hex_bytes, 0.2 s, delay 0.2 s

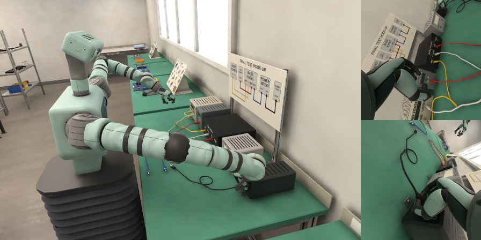R 209 667 756, 22 97 8, -35 0 94, 2, tips 18 29 90, 15 49 92, 6 37 53. L -98 502 1349, 28 95 17, -88 18 45, 15, tips 14 -20 91, 14 -59 92, 5 -37 62. Base. Camera 1553, -3 42 91, 100 7 0

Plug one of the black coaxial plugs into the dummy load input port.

7D68047F9800800800FFF80080080080080080080080080080480B7F9800800800CEA8008008008008008008008008007FA8017FE
